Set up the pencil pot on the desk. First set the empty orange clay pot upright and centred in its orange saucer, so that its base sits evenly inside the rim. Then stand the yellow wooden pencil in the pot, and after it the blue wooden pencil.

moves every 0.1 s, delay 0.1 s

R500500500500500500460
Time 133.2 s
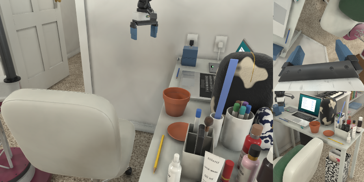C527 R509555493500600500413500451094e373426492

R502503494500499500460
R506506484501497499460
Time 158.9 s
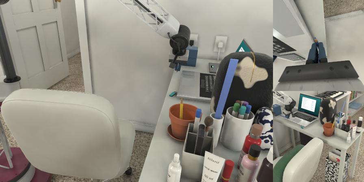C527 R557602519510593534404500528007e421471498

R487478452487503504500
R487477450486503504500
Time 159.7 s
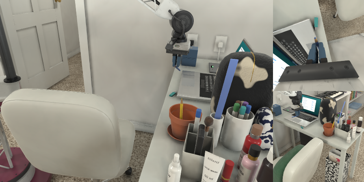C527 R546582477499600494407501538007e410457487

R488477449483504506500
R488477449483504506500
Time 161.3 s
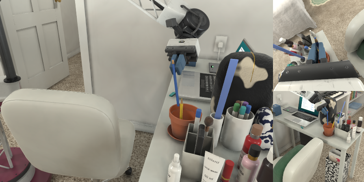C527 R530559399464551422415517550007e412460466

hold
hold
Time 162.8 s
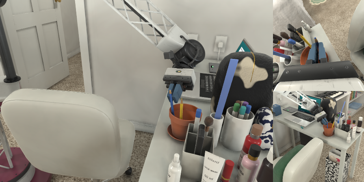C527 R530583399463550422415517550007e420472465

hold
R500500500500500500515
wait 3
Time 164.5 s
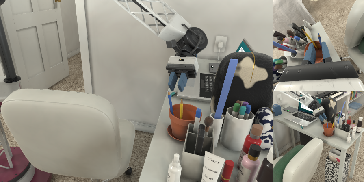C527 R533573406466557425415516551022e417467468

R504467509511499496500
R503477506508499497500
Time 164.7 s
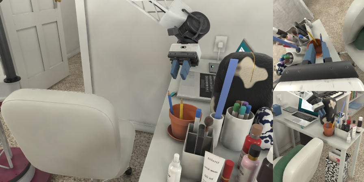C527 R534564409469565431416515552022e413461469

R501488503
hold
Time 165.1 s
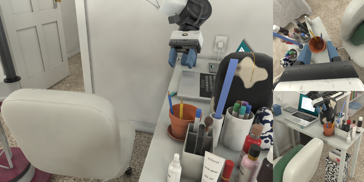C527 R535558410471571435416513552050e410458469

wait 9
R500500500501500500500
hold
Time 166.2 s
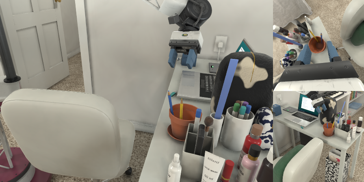C527 R535558410471570435416513552050e410458469

hold
hold
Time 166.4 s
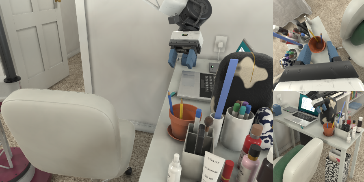C527 R535558410471571436416513552050e410458469

done
